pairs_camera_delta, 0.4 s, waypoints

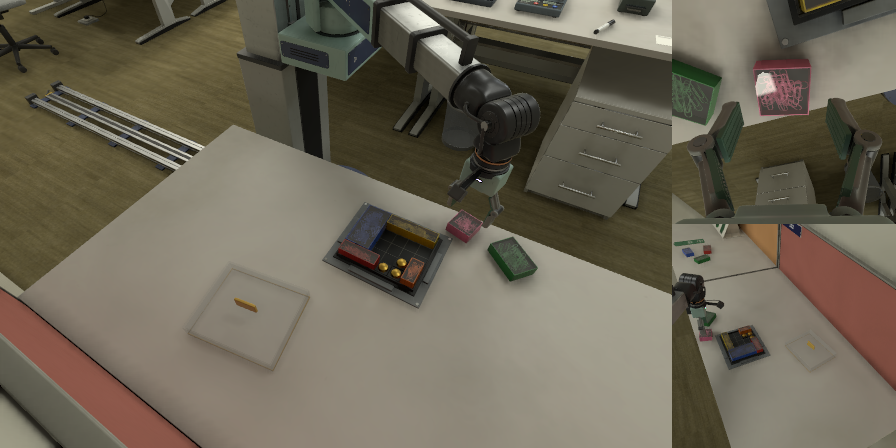R 284 -28 764, 2 63 78, -70 -55 46, 73. Camera 648, -2 -63 -78

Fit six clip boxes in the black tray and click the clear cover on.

position x=+1 y=+23 z=+28 rotation rx=+0.0 ry=-0.1 rz=-0.1
